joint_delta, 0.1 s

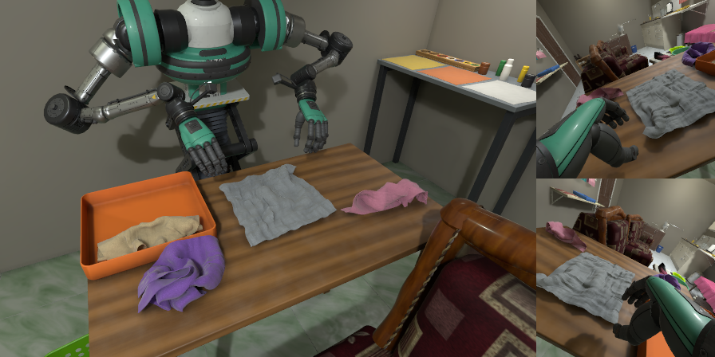R joints 14 52 -31 144 14 -70 64, 419 -112 79, 18 27 -95, 98 0 19, 45, tips 15 17 124, 21 77 126, 4 77 125, -13 78 122, -28 80 110. L joints 18 72 -33 143 22 -54 77, 424 151 75, 16 -31 -94, -99 -1 -17, 47, tips 15 -16 124, 21 -78 125, 4 -78 125, -13 -79 122, -28 -81 109. Torso joints 199. Base. Camera 1140 -333 541, -73 38 -56, 46 89 1

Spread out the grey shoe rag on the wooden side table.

R500500500500501500500503t500498500i500501500m500501500r500501500l500501500 L502498499501502495498501t500501500i500500500m500500500r500500500l500500500 B500500500
